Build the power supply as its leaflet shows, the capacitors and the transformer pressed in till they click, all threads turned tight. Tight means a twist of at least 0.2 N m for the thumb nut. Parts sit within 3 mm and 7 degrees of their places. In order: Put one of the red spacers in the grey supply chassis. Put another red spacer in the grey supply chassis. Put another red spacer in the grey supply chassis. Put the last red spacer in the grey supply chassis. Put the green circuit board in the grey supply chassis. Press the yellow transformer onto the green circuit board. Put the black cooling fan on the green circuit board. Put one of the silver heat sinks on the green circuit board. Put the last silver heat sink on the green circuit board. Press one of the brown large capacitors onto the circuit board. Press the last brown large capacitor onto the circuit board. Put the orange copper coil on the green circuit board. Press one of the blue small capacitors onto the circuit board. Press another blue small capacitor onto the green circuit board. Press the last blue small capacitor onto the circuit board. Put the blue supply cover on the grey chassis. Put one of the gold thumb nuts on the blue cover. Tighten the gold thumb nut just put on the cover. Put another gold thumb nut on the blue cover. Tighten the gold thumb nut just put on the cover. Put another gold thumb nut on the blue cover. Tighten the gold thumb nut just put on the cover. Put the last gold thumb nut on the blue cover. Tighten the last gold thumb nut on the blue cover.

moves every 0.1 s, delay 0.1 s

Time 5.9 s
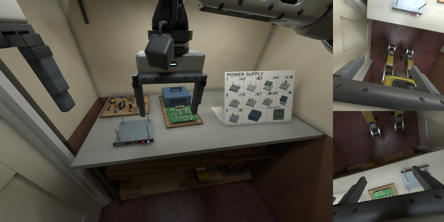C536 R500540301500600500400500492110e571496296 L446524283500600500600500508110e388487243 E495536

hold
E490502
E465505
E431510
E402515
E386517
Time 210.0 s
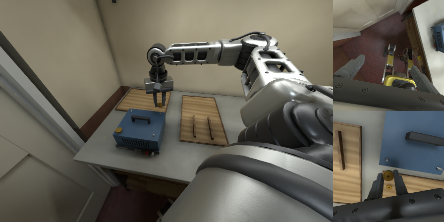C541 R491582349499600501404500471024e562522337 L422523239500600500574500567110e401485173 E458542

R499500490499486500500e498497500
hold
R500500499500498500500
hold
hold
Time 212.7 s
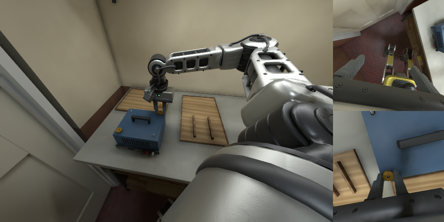C541 R492588343500600500404500527024e563523337 L422523239500600500574500568110e401485173 E458542

R500502500500559500500e499499500
R500502500500559500500
R500502500500559500500
R500502501500559500500
R499502501500558500500e500497500
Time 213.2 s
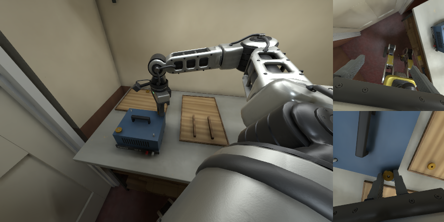C541 R492588343500600500477500597024e563523336 L422523239500600500574500567110e401485173 E458542

R499502501501559500500
R499502501501559500500
R499502501500559500500
R500502501500559500500
R500502502501559500500e500498500
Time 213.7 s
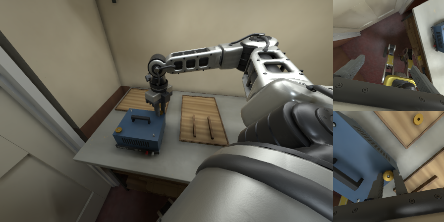C541 R492588343500600500574500567024e563523337 L422523239500600500574500567110e401485173 E458542

R500502502501558500500
R500502502501558500500
R500502501500559500500e499499500
R500502501500559500500
R500502501500559500500
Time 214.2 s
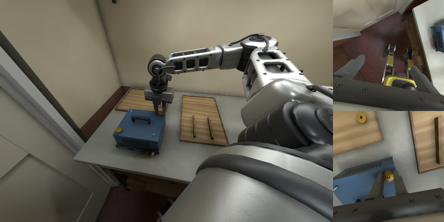C541 R492588343500600500595500468023e562523337 L422523239500600500574500568110e401485173 E458542

R500502501501556500500
R500502501501542500500e499498500
R500502501500522500511
R500502501500488500500
R500502500500457500500
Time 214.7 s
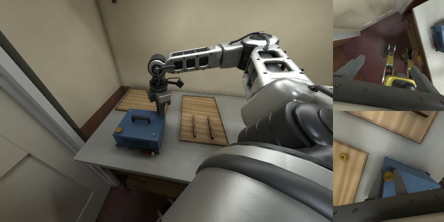C541 R492588343500600500542500409034e562522336 L422523239500600500574500567110e401485173 E458542

R500500500500443500500
R500500500500440500500e499498500
R500500500500439500500
R500499500500439500500
R500500500499439500500
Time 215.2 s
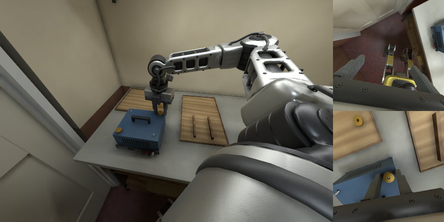C541 R492589343500600500598500482034e562522336 L422523239500600500574500567110e401485173 E458542

R500500500499439500500
R500500500500439500500e499499500
R500500500500439500500
R499500500500439500500
R500500500500440500500
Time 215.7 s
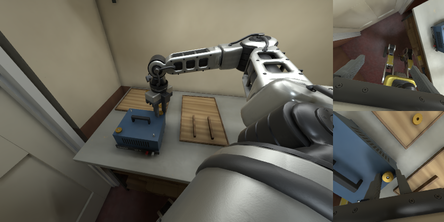C541 R492589343501600500559500581034e562523336 L422523239500600500574500567110e401485173 E458542

R501501500500440500500e501498499
R500500500499439500500
R499499500499439500500
R500500500500439500500
R500500500500439500500
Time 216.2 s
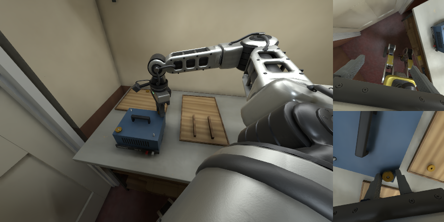C541 R492588343500600500453500588034e563523336 L422522239500600500574500567110e401484173 E458542

R500500500500439500500e500498500
R500500500500440500500
R500500500500440500500
R501501500499439499500
R500500500500439500500e499499500
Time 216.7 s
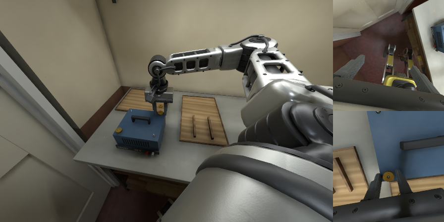C541 R492589343500600500400500497034e563524336 L422523239500600500574500567110e401485173 E458542

R500500500500439500500
R500500500500442500500
R500500500500457500500
R500500500500478500466
R500500500500513500500
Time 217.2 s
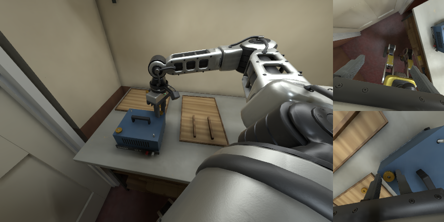C541 R492589343500600500450500413034e563524336 L422523239500600500574500567110e401485173 E458542

R500500500500544500500e499497500
R500500501500558500500
R500500501500560500500
R500500501500561500500
R500500501500561500500e499498500
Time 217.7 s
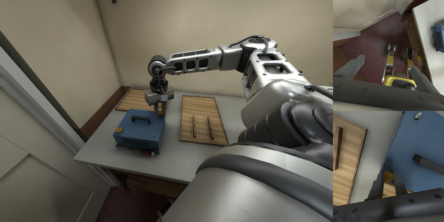C541 R492589343500600500407500465023e563524337 L422523239500600500574500567110e401485173 E458542

R500500501500561500500
R500500501500561500500
R500500501500561500500
R500500501500561500500e498497500
R500500501500561500500
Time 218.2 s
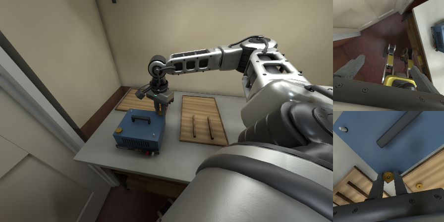C541 R492589343500600500427500569023e563524337 L422523239500600500574500567110e401485173 E458542

R500500501500561500500
R500500501501561500500
R500500501501561500500
R500500501500561500500e499497500
R500500501500561500500
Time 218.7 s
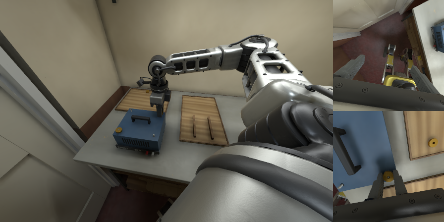C541 R492589343500600500530500595023e563524336 L422523239500600500574500567110e401485173 E458542

R500500501501561500500
R500500501501561499500
R500500501500560500500e498497500
R500500501500560500500
R500500501501561499500
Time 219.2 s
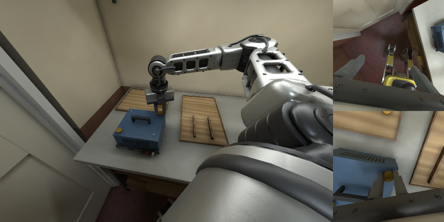C541 R492589343500600500599500515023e563523336 L422523239500600500574500567110e401485173 E458542

R500500501501561500500
R500500501500561500500
R500500501500558500500e498497500
R500500501500543500500
R500500501500526500500
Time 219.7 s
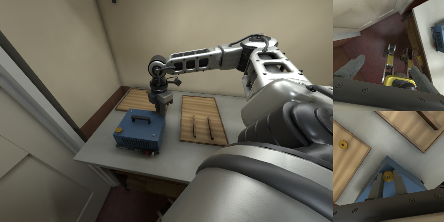C541 R491589343500600500558500418023e563523336 L422523239500600500574500567110e401485173 E458542

R500500501500513500500
hold
hold
R500500501500475500511
R500500501500450500500
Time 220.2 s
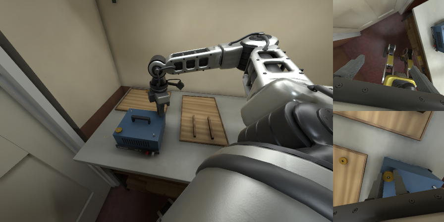C541 R491589343500600500536500407023e562522336 L422523239500600500574500567110e401485173 E458542

R501500500500439500500e499500500
R500500499500438500500
R500500499500439500500
R500501500500439500500
R500500500500439500500e499498500
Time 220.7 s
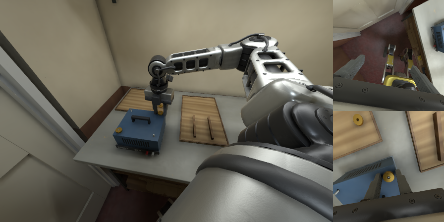C541 R492589343500600500596500471034e563523336 L422523239500600500574500567110e401485173 E458542

R500500500500439500500
R500500500500439500500
R500500500500440500500
R500500500500440500500
R500500500500439500500e498498500
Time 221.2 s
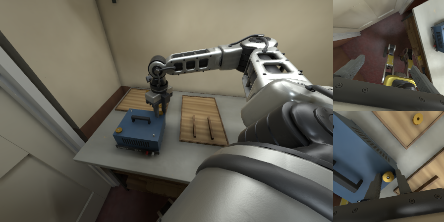C541 R492589343500600500559500581034e563524336 L422523239500600500574500567110e401485173 E458542

R500500500500439500500
R500500500500439500500
R500500500500439500500
R500500500500439500500
R500500500500439499500e500497500
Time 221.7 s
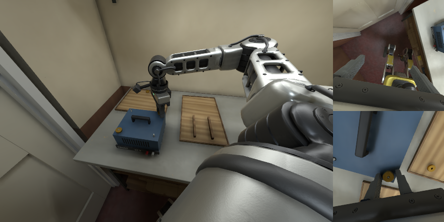C541 R492589343500600500453500588034e563524336 L422523239500600500574500567110e401485173 E458542

R500500500500440499500
R500499500499440500500
R500500500499439500500
R500501500500439500500
R500500500500439500500e499498500
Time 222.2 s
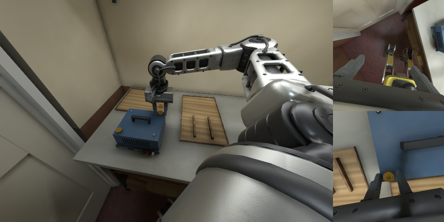C541 R492589343500600500400500497034e563524336 L422523239500600500574500567110e401485173 E458542

R500500500500439499500
R500500501500442500500
R500500500500457500500
R500500500500478500466
R500500500500513500500
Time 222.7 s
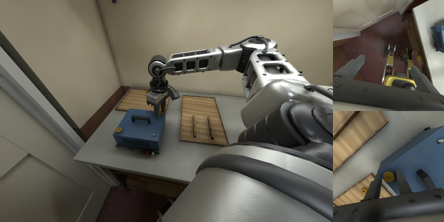C541 R492589343500600500450500413034e563524336 L422523239500600500574500567110e401485173 E458542

R500500500500544500500e499497500
R500500500500558500500
R500500500500560500500
R500500500500561500500
R500500500500561500500e499498500
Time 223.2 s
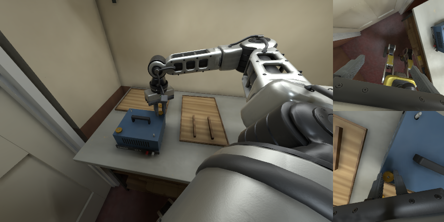C541 R492589343500600500407500465024e563524336 L422523239500600500574500567110e401485173 E458542

R500500500500561500500
R500500500500561500500
R500500500501561500500
R500500500501561500500e499498500
R500500500500561500500
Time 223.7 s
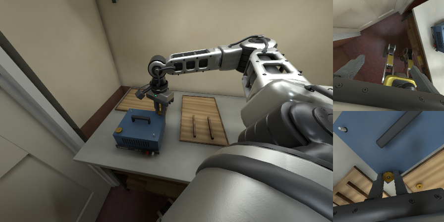C541 R492589343500600500420500560024e563524337 L422523239500600500574500567110e401485173 E458542

R500500501500561500500
R500500501501560500500
R500500501501561500500e499498500
R500500501501561500500
R500500501501561500500
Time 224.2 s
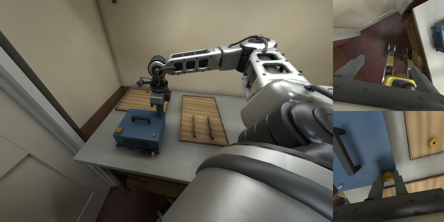C541 R492589343500600500530500595024e563524337 L422523239500600500574500567110e401485173 E458542

R500500501501561500500e499499500
R500500501501561500500
R500500501501561500500
R500500501500561500500e498497500
R500500501500561500500
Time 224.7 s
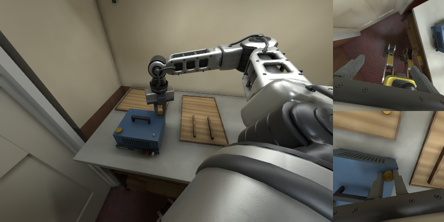C541 R492589343500600500597500525024e563524336 L422523239500600500574500567110e401485173 E458542

R500500501501561500500
R500500501501560499500
R500500501500557500500e499498500
R500500501500543500500
R500500501500523500510
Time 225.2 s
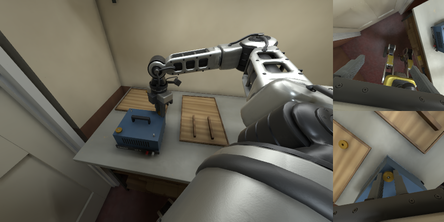C541 R492589343500600500558500419024e562523337 L422523239500600500574500567110e401485173 E458542

R500500501500488500500
R500500500500457500500
R501500499500442500500
R501500499500439500500e499500500
R500500500500439500500
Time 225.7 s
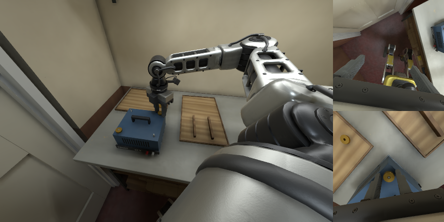C541 R492589343500600500581500441034e563523336 L422523239500600500574500567110e401485173 E458542

R499500500500439500500
R500500500500439500500e498499500
R500500500500439500500
R500500500500439500500
R501500500500439500500
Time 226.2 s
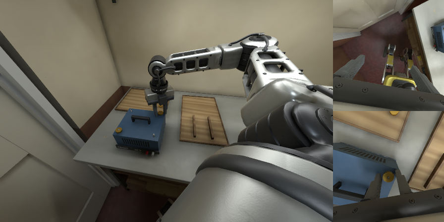C541 R491589343500600500588500547034e563523336 L422523239500600500574500568110e401485173 E458542

R500500500500440500500e500500500
R500500500500440500500
R500500500500439500500
R500501500500439499500e500498500
R500500500500439500500
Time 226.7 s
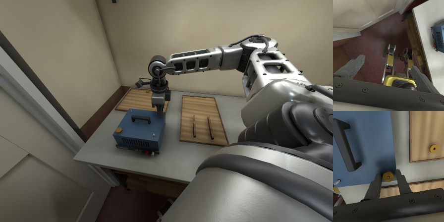C541 R492589343500600500496500600034e563524336 L422523239500600500574500567110e401485173 E458542

R499499500499439500500
R500500500499439500500
R500500500500439500500
R500500500500440500500e500498500
R500500500500440500500
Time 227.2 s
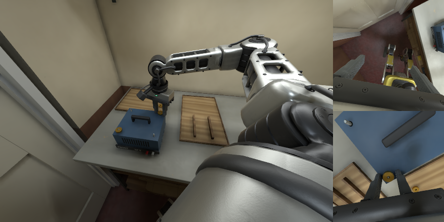C541 R492589343500600500408500540034e563524336 L422523239500600500574500567110e401485173 E458542

R500500501500439500500
R501501500500439499500
R500500500500439500500e499499500
R500500500500442500500
R500500500500457500500
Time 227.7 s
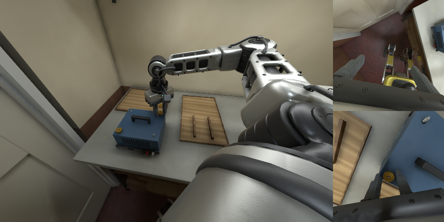C541 R492589343500600500424500435034e563524336 L422523239500600500574500567110e401485173 E458542

R500500500500474500500
R500500500500488500500
R500500500
hold
hold
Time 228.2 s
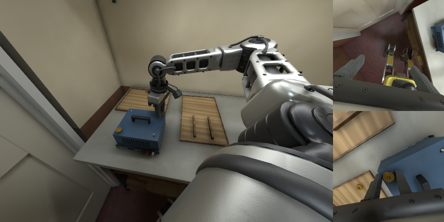C541 R492589343500600500460500408034e563524336 L422523239500600500574500567110e401485173 E458542

R500500500500525500466
R500500500500550500500e500498500
R500500500500560500500
R500500500500560500500
R500500500500561500500
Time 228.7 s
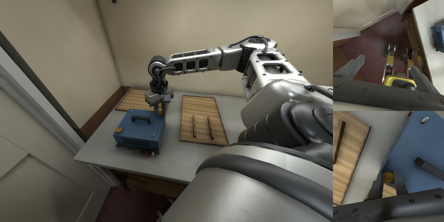C541 R492590343500600500411500455025e563524336 L422523239500600500574500567110e401485173 E458542

R500500500500561500500e499497500
R500500500500561500500
R500500500500561500500
R500500500501561500500
R500500500501561500500e499498500
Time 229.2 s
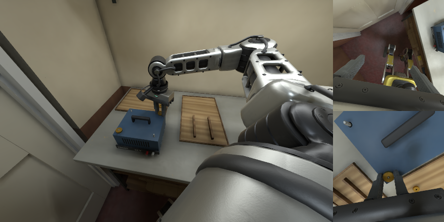C541 R492590343500600500420500560025e563524337 L422523239500600500574500567110e401485173 E458542

R500500500500561500500
R500500500500560500500
R500500500501560500500
R500500500501561500500e499498500
R500500500501561500500
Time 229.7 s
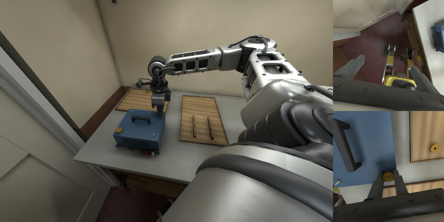C541 R492590343500600500508500600025e563524337 L422523239500600500574500567110e401485173 E458542

R500500500501561500500
R500500500501561500500e499499500
R500500500501561500500
R500500500500561500500
R500500500500561500500e499498500
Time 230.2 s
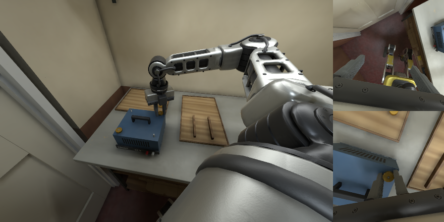C541 R492590343500600500597500525025e563523336 L422523239500600500574500567110e401485173 E458542

R500500500500561500500
R500500500500561500500
R500500500500561500500
R500500500500558500500e499497500
R500500500500543500500
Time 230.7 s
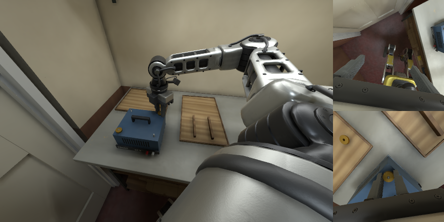C541 R492590343500600500573500432025e563523336 L422523239500600500574500567110e401485173 E458542

R500500500500522500510
R500500500500487500500
R500500500500457500500
R500500500500442500500
R500500500500439500500e499499500
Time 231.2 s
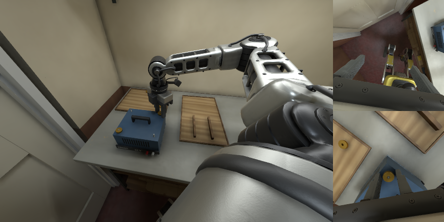C541 R492590343500600500574500432035e563523336 L422523239500600500574500567110e401485173 E458542

R500500500500439500500
R500500500500439500500
R501500500500440500500
R500500501500440500500e499499500
R500500500500439500500
